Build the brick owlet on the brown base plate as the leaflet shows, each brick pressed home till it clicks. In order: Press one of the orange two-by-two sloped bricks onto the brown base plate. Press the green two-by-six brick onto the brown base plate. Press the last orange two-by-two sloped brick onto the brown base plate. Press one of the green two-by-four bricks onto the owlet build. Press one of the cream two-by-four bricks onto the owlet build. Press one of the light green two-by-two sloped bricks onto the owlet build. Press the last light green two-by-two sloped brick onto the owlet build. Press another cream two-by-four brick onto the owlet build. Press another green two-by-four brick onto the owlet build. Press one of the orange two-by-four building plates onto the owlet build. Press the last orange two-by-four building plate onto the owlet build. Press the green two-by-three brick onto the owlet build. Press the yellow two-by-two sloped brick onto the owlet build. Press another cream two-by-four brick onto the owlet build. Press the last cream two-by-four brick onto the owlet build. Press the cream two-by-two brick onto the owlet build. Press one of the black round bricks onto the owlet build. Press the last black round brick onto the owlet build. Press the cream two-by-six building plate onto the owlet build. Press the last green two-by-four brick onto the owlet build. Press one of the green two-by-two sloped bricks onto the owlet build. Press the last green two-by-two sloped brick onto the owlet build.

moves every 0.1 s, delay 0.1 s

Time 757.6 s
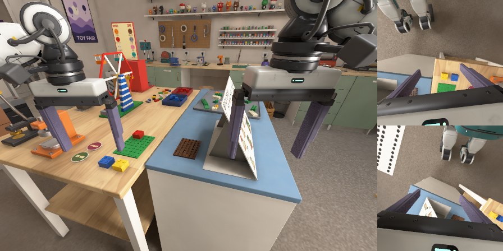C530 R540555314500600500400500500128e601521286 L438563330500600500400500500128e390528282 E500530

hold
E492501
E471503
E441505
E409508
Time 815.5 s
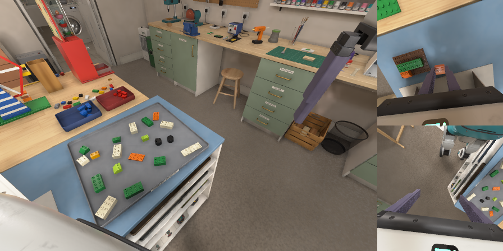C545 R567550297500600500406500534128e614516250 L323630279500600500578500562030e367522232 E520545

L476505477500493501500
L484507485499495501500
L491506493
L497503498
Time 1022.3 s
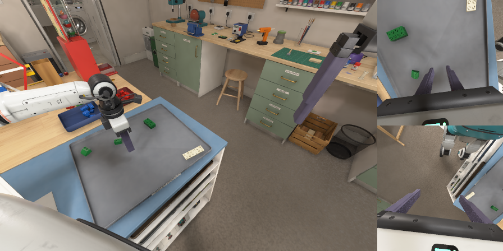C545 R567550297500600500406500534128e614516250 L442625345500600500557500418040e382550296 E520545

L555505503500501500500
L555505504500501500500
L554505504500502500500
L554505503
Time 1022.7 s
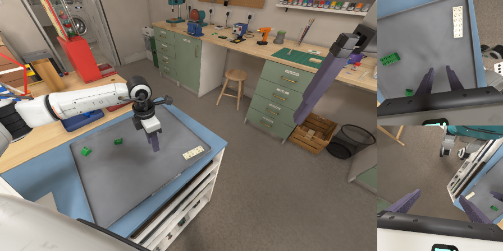C545 R567550297500600500406500534128e614516250 L466628346500600499555500417040e398557309 E520545

L555505503501501499500
L555505503501502499500
L552505503
L546506503
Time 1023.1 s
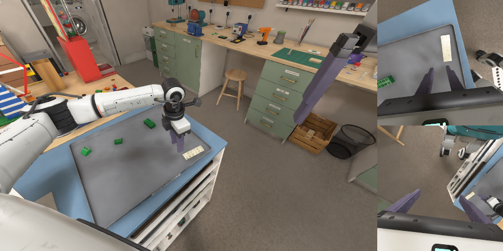C545 R567550297500600500406500534128e614516250 L491630347500600499553500415040e419562318 E520545

L535507502501501500500
L524508502
L513506502
L504504500500500499500
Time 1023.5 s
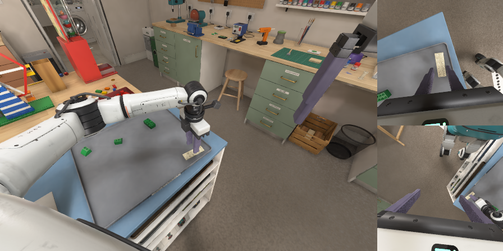C545 R567550297500600500406500534128e614516250 L504633349499600500552500415040e435563320 E520545

L500502500
hold
hold
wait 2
L500507500500501500500
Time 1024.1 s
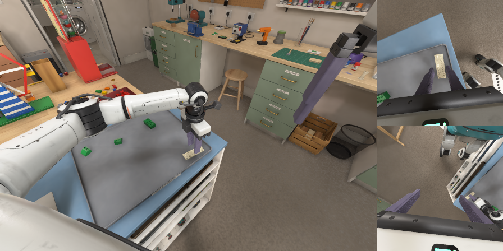C545 R567550297500600500406500534128e614516250 L505634349500600500552500415040e435564320 E520545

L501513500
L501517500
L500516500
L499513499
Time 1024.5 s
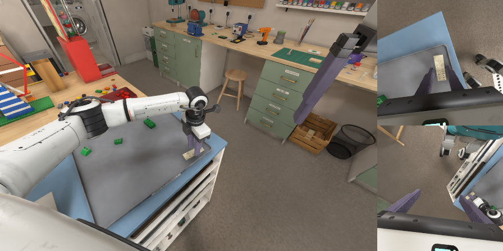C545 R567550297500600500406500534128e614516250 L505638349500600500552500414040e436566320 E520545

L500507500
L500503500
hold
L500500500500500500460
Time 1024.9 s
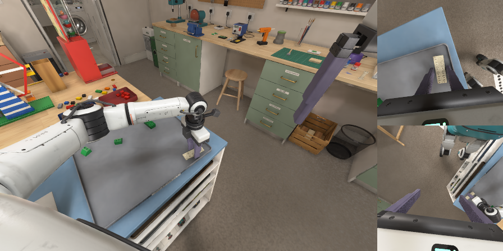C545 R567550297500600500406500534128e614516250 L505642349500600500552500414040e436567319 E520545

hold
hold
hold
hold
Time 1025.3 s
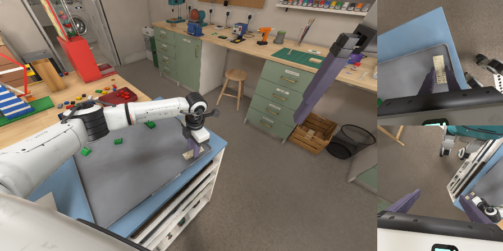C545 R567550297500600500406500534128e614516250 L505642348500600500552500414031e436567319 E520545

hold
L501494500
L499486500
L492476500
L483471499
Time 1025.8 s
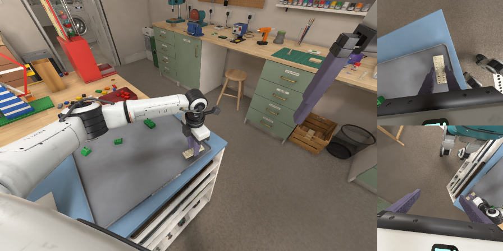C545 R567550297500600500406500534128e614516250 L504638348500600500552500414031e436566319 E520545

L467477499500499500500
L453487499499498500500
L447493498499498500500
L446495497
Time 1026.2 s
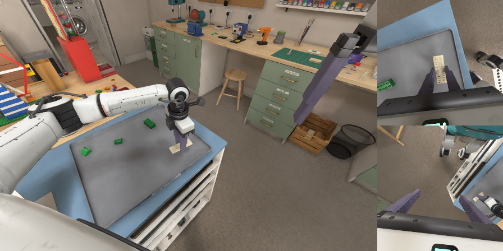C545 R567550297500600500406500534128e614516250 L488629348501600500553500415031e422562319 E520545

L446496498499499501500
L446496498499498501500
L447496498
L447496498500499500500
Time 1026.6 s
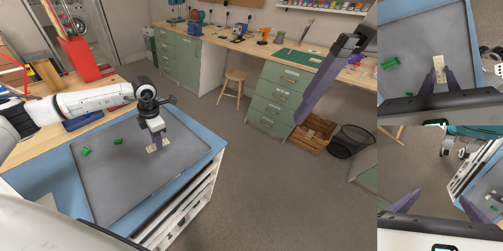C545 R567550297500600500406500534128e614516250 L467627347500600500555500416031e401558311 E520545

L446495497500498500500
L446495498
L447496498499498501500
L446496498
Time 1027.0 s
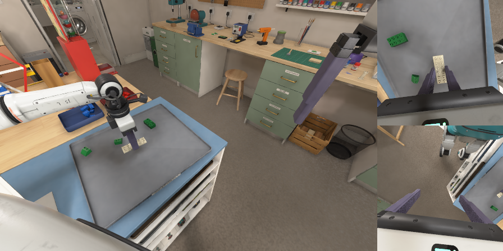C545 R567550297500600500406500534128e614516250 L441625346500600500557500418031e385552299 E520545

L446495498500499500500
L446495498500498500500
L446495499
L446496499500499501500
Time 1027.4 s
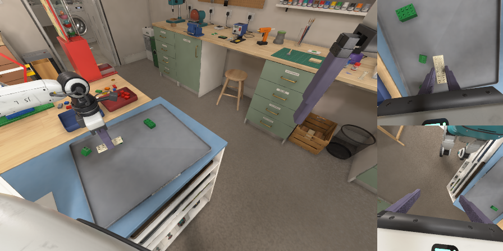C545 R567550297500600500406500534128e614516250 L420623345500600500559500419031e374545286 E520545

L447496498500498501500
L447495495
L448495489500498500500
L451495482e490485471
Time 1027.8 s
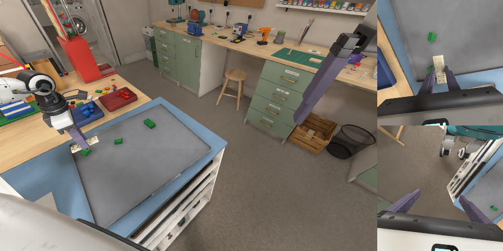C545 R567550297500600500406500534128e614516250 L393621343500600500561500420031e369538276 E520545

L455494473500499501500
L458494467500498500500
L460495464499498500500
L460495463
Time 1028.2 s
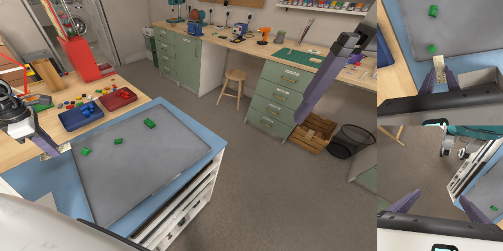C545 R567550297500600500406500534128e614516250 L373618331500600500563500422031e365530261 E520545

L461495464499499500500e499487466
L461494464500498500500
L460494464
L460495464499498500500
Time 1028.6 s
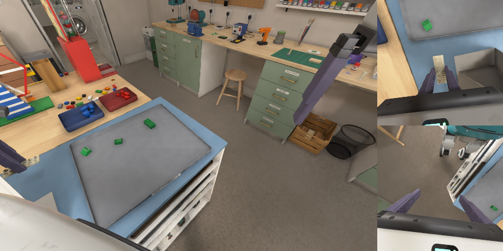C545 R567550297500600500406500534128e614516250 L358617317500600500564500423031e365523247 E520545

L460495464
L460495464500499501500
L460494464500498501500e504499478
L460494464e503503482
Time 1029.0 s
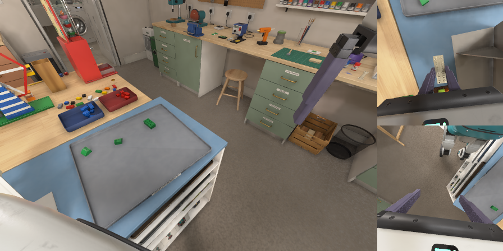C545 R567550297500600500406500534128e614516250 L338614299500600500566500425031e367520236 E520545

L460495464499499500500e502505486
L460496464500498500500e501504490
L460497464e500506493
L460497464500498501500
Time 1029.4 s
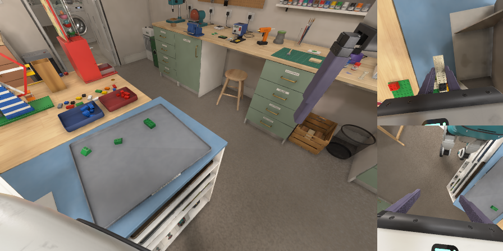C545 R567550297500600500406500534128e614516250 L321612283501600500568500427031e367521229 E520545

L463498466
L466500470499499501500
L474504477
L483507485
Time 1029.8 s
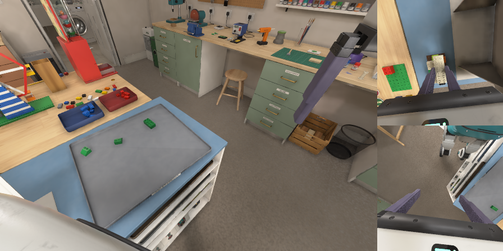C545 R567550297500600500406500534128e614516250 L305611269500600500569500428031e367525229 E520545

L491506493
hold
L500501500500499500500
hold
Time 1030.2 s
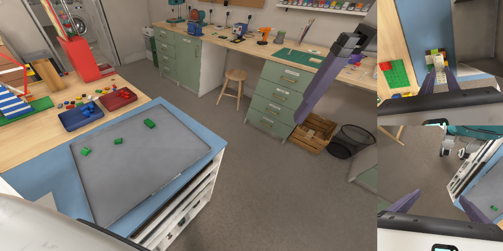C545 R567550297500600500406500534128e614516250 L302613266500600500569500428031e366528231 E520545

L500500500
hold
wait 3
L500502500
L499504500
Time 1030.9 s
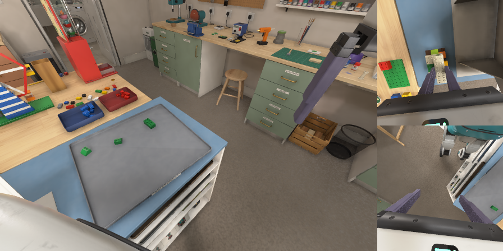C545 R567550297500600500406500534128e614516250 L302613266500600500570500429031e366528231 E520545

L499505500
L500505501
L500505501
L500507500
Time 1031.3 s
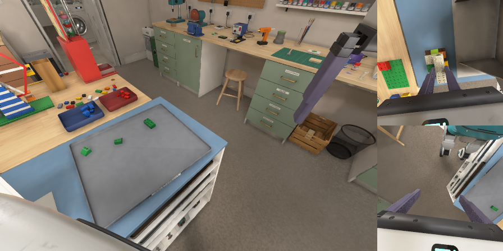C545 R567550297500600500406500534128e614516250 L301615266500600500570500429031e365529231 E520545

L500510500
L500513500
L500516500
L500519500
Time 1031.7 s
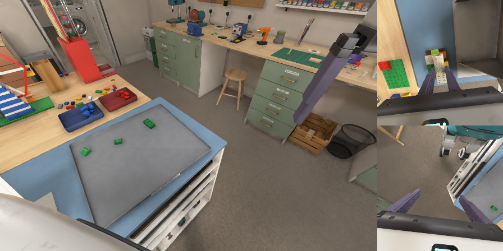C545 R566550297500600500406500534128e613516250 L301616266499600501570501429031e365530231 E520545

L500516501
hold
hold
L500508500
L500501500500500500515
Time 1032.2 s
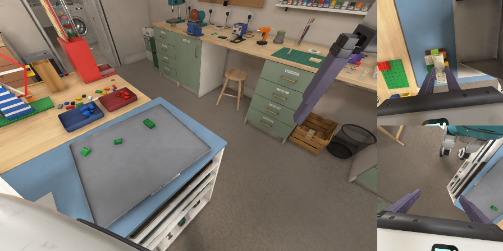C545 R566550297500600500406499534128e613516250 L300616266499600500570501429031e364530232 E520545

L500500500500500500511
hold
hold
L500498500
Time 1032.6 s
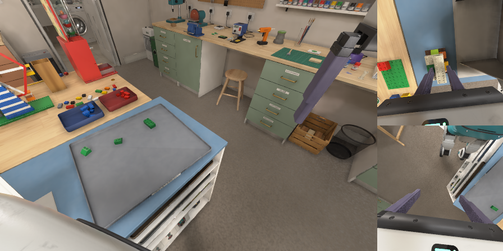C545 R567550297500600500406500534128e614516250 L301616266499600500570501429042e366529231 E520545

L500493500
L502488501500500499500
L512484509
L523484520499500500535e505484492
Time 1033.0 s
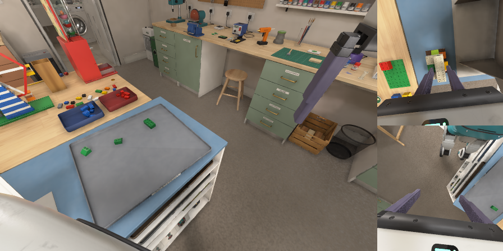C545 R567550297500600500406500534128e614516250 L302613266500600500570500429042e366528231 E520545

L533491529e505486492
L540500534
L542504536
L542505537501499499500
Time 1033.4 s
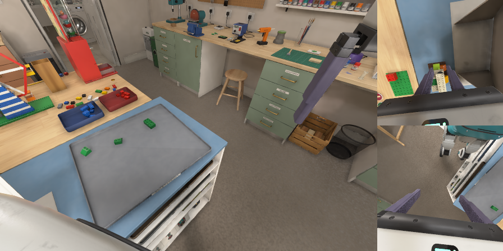C545 R567550297500600500406500534128e614516250 L318610280499600499570500429052e368521228 E520545

L542506536
L542506536
L541507537e497500515
L541507536e496504518
